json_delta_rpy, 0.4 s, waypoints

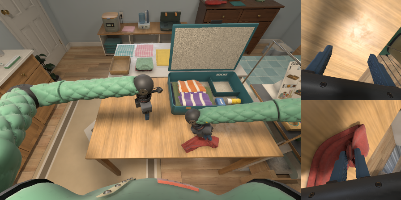R 432 -366 836, -29 -57 -77, -35 -69 64, 15. L 507 15 1022, 0 0 -100, -96 -27 0, 71. Base. Head 0 52. Camera 122 -20 1620, 62 1 -79, 0 -100 -1

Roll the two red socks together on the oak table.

{"right": {"position": {"x": 0.2, "y": 0.9, "z": 30.6}, "rotation": {"roll": 12.1, "pitch": -6.1, "yaw": -0.6}, "grip": 0.30}, "left": {"position": {"x": -0.5, "y": -0.5, "z": 0.2}}, "base": {"forward": 0.0, "left": -0.1, "turn_left": 0.0}}
